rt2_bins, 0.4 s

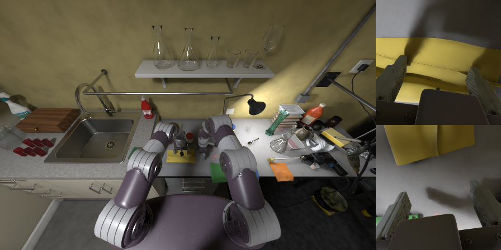R 495 -105 850, -3 0 -100, 100 1 -3, 91. L 519 50 822, 0 0 -100, -5 -100 0, 92. Base. Head 0 48. Camera 23 0 1698, 67 0 -75, 0 -100 0

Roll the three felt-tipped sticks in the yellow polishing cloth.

0 128 128 128 128 128 128 7 121 128 125 128 128 128 6 128 128 128 128 128
